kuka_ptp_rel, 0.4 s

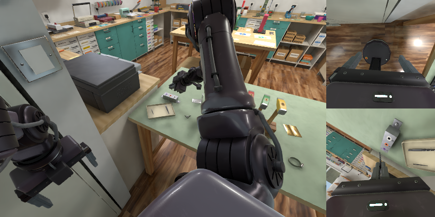R joints 137 38 126 88 47 -5 106, 481 -661 919, 73 -14 -67, -33 79 -53, 4. L joints 153 -2 -128 112 -29 46 -152, 373 -40 1000, 0 0 -100, 0 -100 0, 110. Torso joints 660. Camera 104 -70 1377, 44 -59 -67, -80 -60 0

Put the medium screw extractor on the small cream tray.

R: PTP_REL {A1 -5.54, A2 -10.11, A3 -3.82, A4 6.63, A5 4.43, A6 -5.60, A7 -25.08}
R: GRIP(0.2)
